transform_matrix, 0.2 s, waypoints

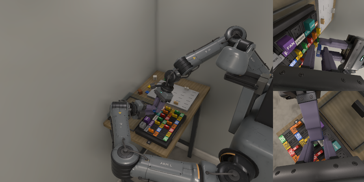R 515 -13 125, 18 44 -88, 93 -37 0, 28. L 525 14 128, -33 -82 -47, -18 -44 88, 22. Base. Camera 21 652 948, 53 -55 -64, -76 -65 -7
right matrix: 0.327 0.928 0.176 0.515 0.815 -0.372 0.445 -0.013 0.478 -0.002 -0.878 0.125; gripper: 0.028
left matrix: 0.926 -0.176 -0.334 0.525 -0.377 -0.436 -0.817 0.014 -0.002 0.882 -0.471 0.128; gripper: 0.022
base: 0.000 0.000 0.000

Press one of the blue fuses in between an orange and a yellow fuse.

right matrix: 0.338 0.925 0.176 0.515 0.811 -0.381 0.444 -0.012 0.478 -0.008 -0.879 0.125; gripper: 0.024
left matrix: 0.927 -0.173 -0.332 0.525 -0.374 -0.437 -0.818 0.015 -0.003 0.882 -0.471 0.128; gripper: 0.000
